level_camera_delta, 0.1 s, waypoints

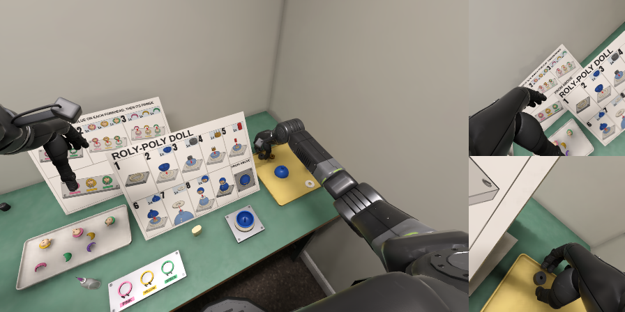R 117 636 598, 0 100 0, -46 0 89, 34, tips 15 23 125, 24 71 126, 6 71 125, -10 40 66, -22 40 59. L -327 332 284, 0 100 0, 32 0 -95, 96, tips 15 12 123, 21 -106 124, 4 -106 125, -13 -107 122, -28 -104 102. Base. Camera 674, 0 74 67, 100 0 0

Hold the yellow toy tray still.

R500504500501501500501t500500500i500500500m500500500r500499500l500500499 L500500500500500500500 B500500500
